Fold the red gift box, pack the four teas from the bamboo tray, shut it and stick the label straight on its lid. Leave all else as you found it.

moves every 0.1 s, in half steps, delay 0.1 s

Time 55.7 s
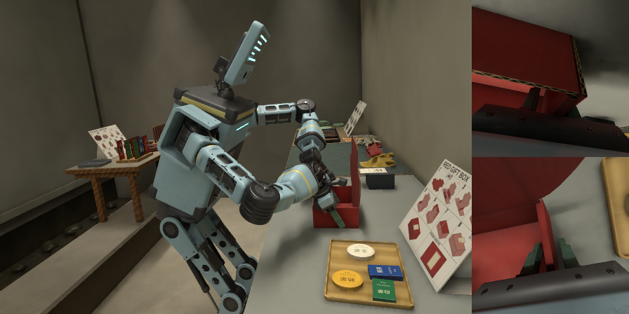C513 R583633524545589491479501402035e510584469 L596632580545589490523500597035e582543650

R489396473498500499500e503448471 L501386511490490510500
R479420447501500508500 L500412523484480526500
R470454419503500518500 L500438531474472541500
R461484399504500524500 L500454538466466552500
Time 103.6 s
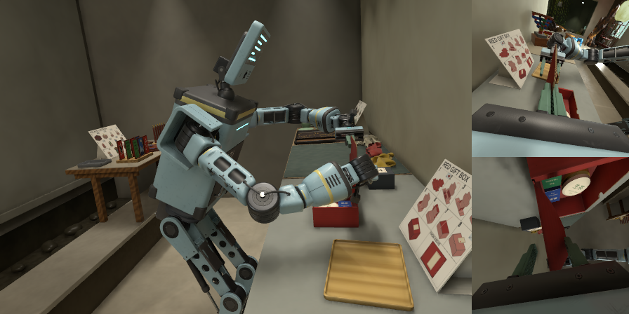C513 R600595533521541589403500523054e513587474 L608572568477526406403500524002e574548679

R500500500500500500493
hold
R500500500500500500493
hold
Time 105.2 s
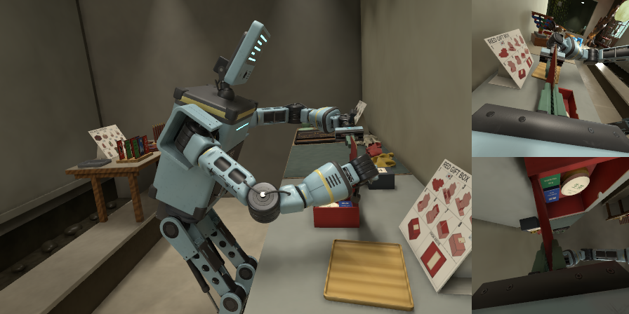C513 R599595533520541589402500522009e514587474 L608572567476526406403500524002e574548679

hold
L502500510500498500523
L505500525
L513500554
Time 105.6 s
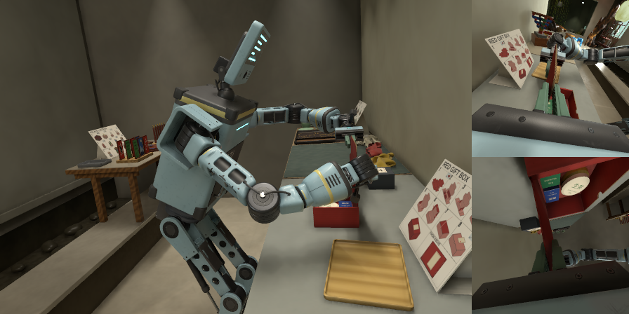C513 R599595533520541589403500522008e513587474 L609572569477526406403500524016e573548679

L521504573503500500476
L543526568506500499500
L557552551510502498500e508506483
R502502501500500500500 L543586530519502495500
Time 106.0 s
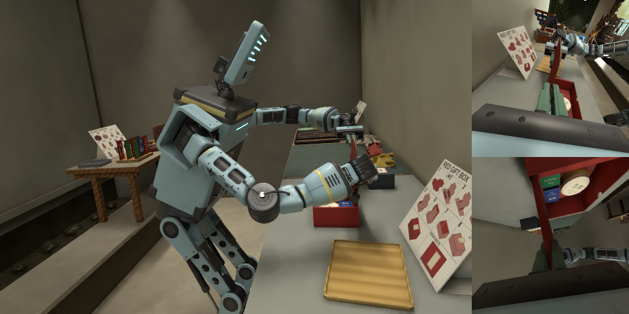C513 R599595533521541589403500523008e513587474 L616576583477529407403499524000e570549685

R500502500498500499500 L513602516523500493500
R493502502496500492500 L467574512514498489500
R487502503497500485500 L434530511503500484500
R483504505495502481500 L422510501495500481500
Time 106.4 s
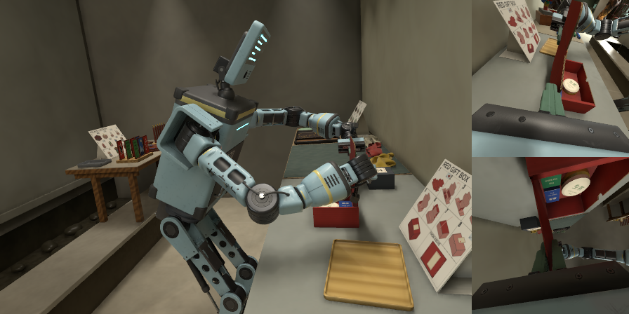C513 R599595534522541589403504522008e513587474 L615592586480541411403504524000e571551684

R483504505495502478500 L421510483495500478500
R483506505493500477500 L431514465496502476500e484500523
R481508505495502475500e465514482 L443514456495502475500e495502506
R478510505493502471500e460518483 L453518457494500472500
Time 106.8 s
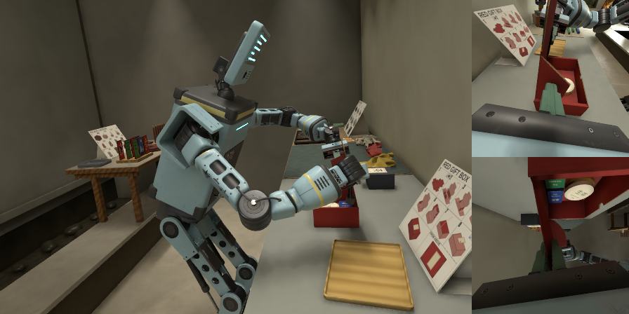C513 R594595535529540587405522522008e507591471 L599595582487540409405521523000e564552693

R475512505492502468500e458522489 L455522464491500470500
R472516509492500462500 L461526479491502464500
R471522507490500458500 L468530495490502458500
R470526509491502457500 L473532501490502456500
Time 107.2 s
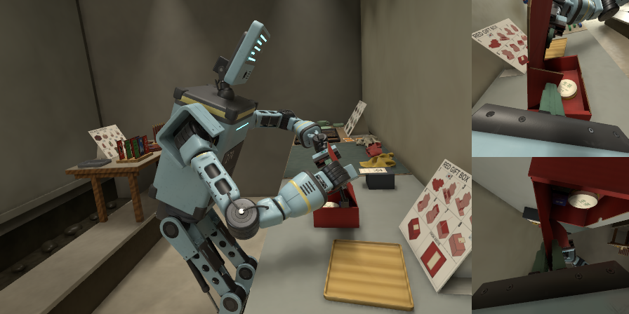C513 R589597536539536585414547519008e497595468 L590600576497536407414546521000e563556695

R471528507491502457500 L476536504490502456500
R474532507490500456500 L482536503490502456500
R477532507491500460500 L488532511491500460500
R486522504495500475500 L500512538495500475500
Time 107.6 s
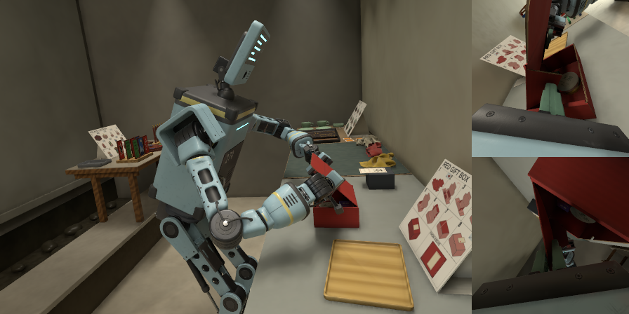C513 R582602537550527582435575515008e485602469 L585607578507528404434574516000e555568699

R496512502 L509486562499502489500
L505468548512510489500
L495458519525516482500e517430514
L492454507530518475500e520438504
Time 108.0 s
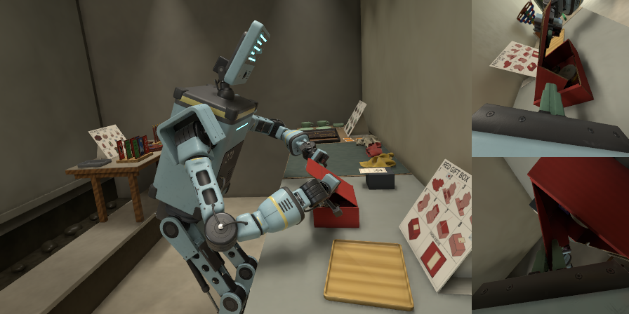C513 R581604538552525582441580513008e481605470 L586603587506531405446581523000e548568705

L489454507533522475500e517448501
L488442506542528470500e523456490
L486430501550532461500e534452481
L478428480556534456500
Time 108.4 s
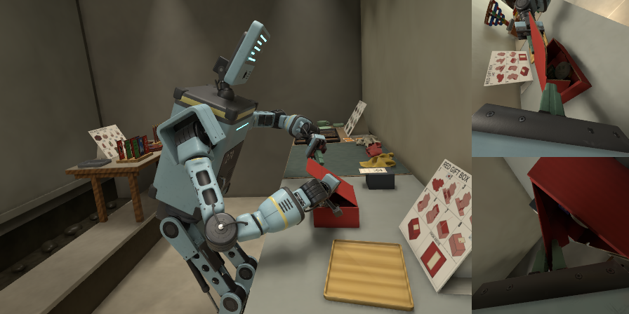C513 R581604538552525582441579513008e481605470 L583591589500556417471579554000e552556706

L468432451562536452500
L465446423556534456500
L464466401547530464500e594438337
L468492390534522474500e571448333
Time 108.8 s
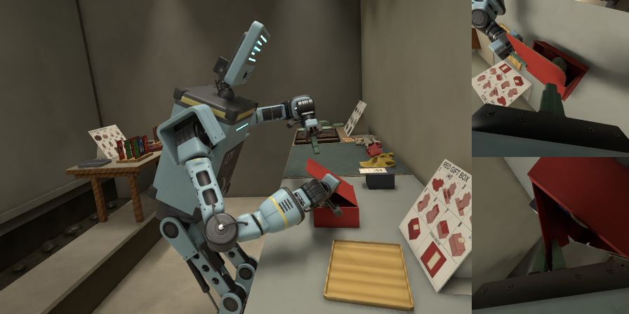C513 R581604538552525582441579513008e481605470 L576578577507585447512552585000e570544687

L473512381522514482500e547466337
L476524380517510488500
L476526380514510489500
L466530418510506490500
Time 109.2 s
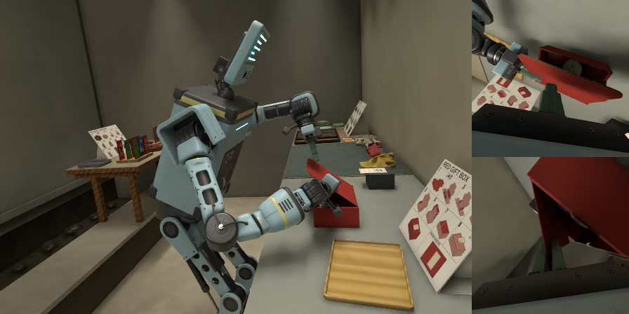C513 R581604538552525582441579513008e481605470 L570581551514591462528533590000e581535651

L452536474
L458550507
L472564509
R501502498 L489570504
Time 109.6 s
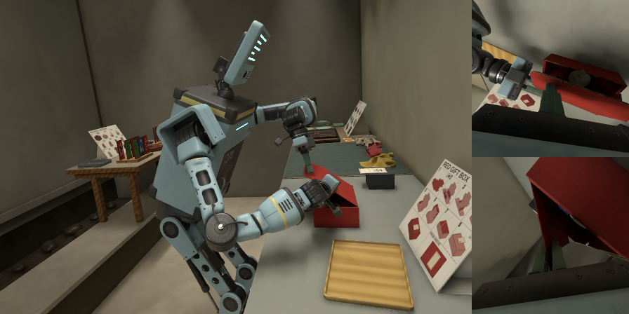C513 R581605538552525582441580513009e481605470 L562590544517592464530530591000e581537636

R501502498503502500500 L504566501
R500502500503502497500 L518562499
R497504500501500496500 L529558495
R494508501499500489500 L524552496e500520503
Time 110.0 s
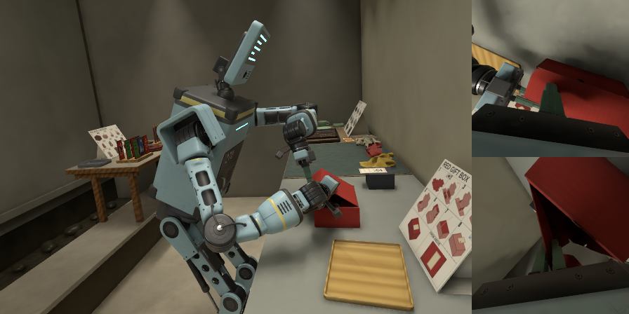C513 R581606538553524581444582512009e480605471 L563602544517592464530530590000e581545636

R490514502499500482500 L507546501e500518500
R485522503498498477500 L502538501500500500500
R485524503496498476500 L499536502
R489518504497500485500 L502526501
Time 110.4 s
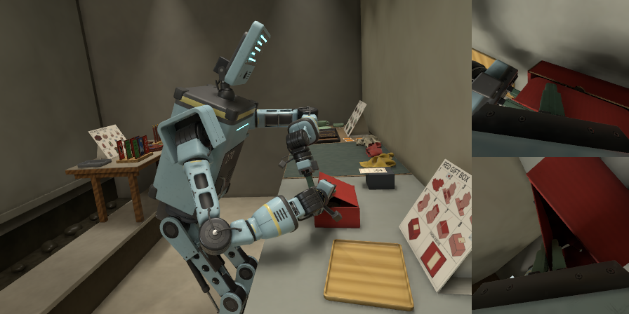C513 R579608538557518580458590510008e476609473 L564611544516592464530530591000e581550636

R493510502
R494506501502498501500
hold
R496504502
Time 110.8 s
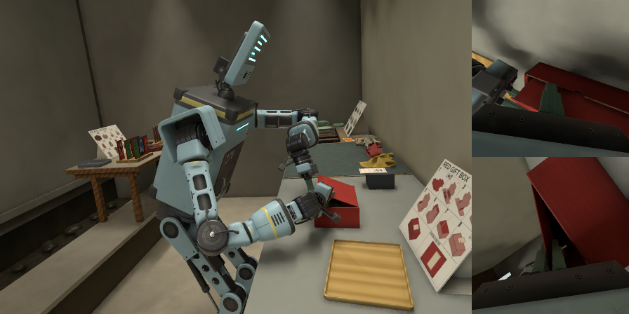C513 R579610538558516580463593508008e473611475 L564613544516592464530530591000e581552635

L503500500
L496470502500502500500
L486426504500506500500
L488404511
L499408517
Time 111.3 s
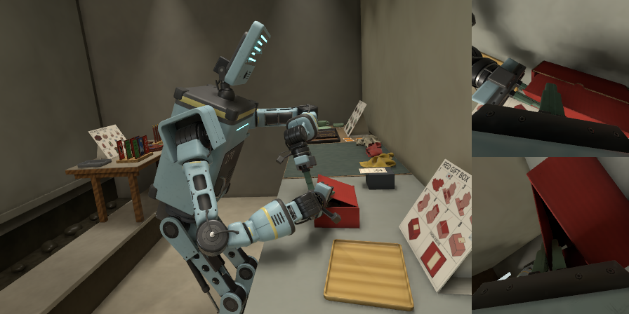C513 R579610538558516580463592508008e473611475 L562603545515592464533530590000e581547636

L554442528
L621488541
L608528538
L538556520
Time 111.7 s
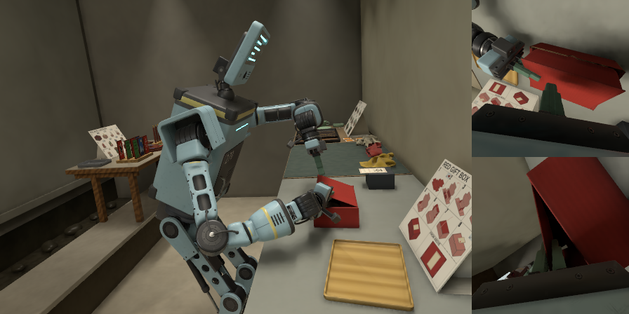C513 R578610538558516580463592508008e473611475 L578594552515592464532530590000e582541646

R500508500501502498500 L491556505
R502510501499504494517 L482542503e499516502
R503510503 L489526504
R503504503501504498500 L496510502
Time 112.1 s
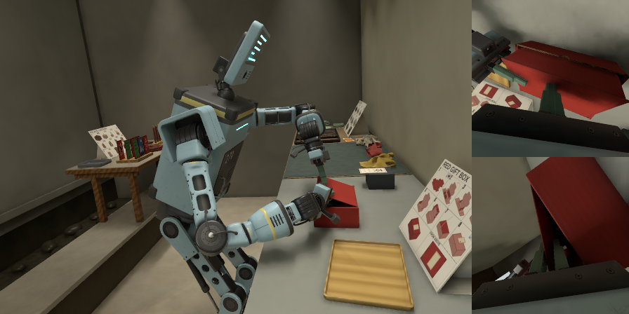C513 R578611539559515579465593508021e472611476 L577604554515592464533530590000e581547649

hold
hold
R488496483
R470492460
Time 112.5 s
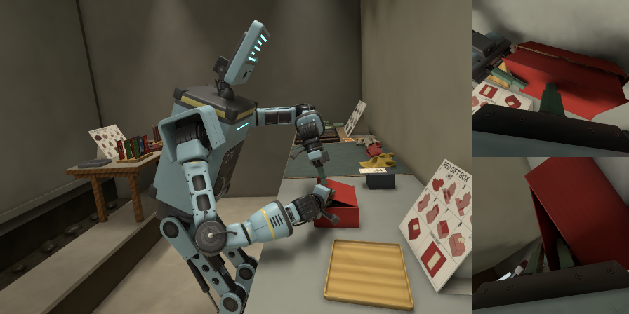C513 R578611538560515578465593509026e472611477 L577605554515592464533530590000e581547649

R459486446
R454478442
R469482459 L496516502
R488494483 L490532502
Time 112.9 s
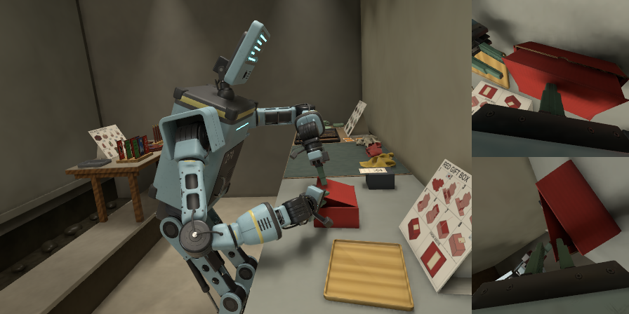C513 R570607527561515578466593509025e462608471 L577605554515592464533530590000e581547649

L490540502
R502500501500498500500 L493538502
R499484502482490506500 L494534501
R497464503457482512500 L496530502
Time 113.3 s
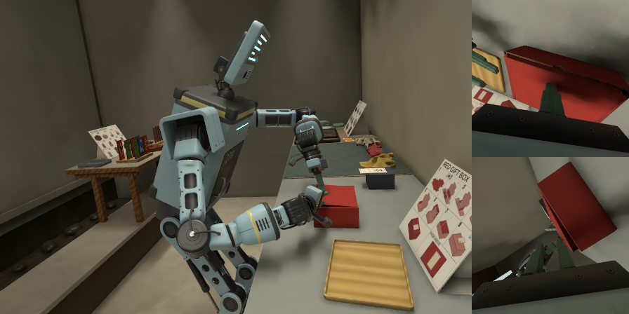C513 R569607526559516579464593507025e461607470 L575613554515592464533530590000e581551649

R502460507443476516500 L497520500
R511472514439474518505 L499510502
R525490526439474518500 L510472513486490504500
R539504537441476519500 L525426530468474508500
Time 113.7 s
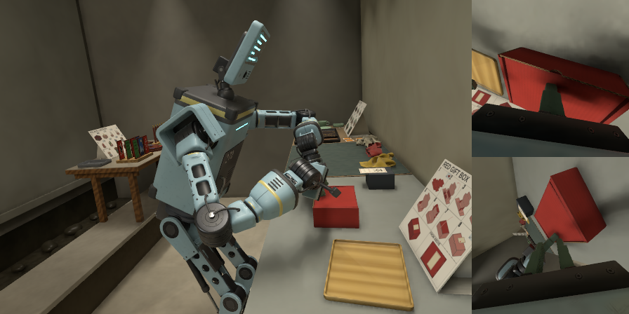C513 R571600529541555573457582462025e478593458 L575616555515592463532531590000e581554649

R548508546439476518500 L549418560460466509500
R549508547439474518500 L567452592460466509540e455500648
R547508543439474518500 L578476610461466507540e434506655
R547508541439474518500 L580480614461468507540e420508641
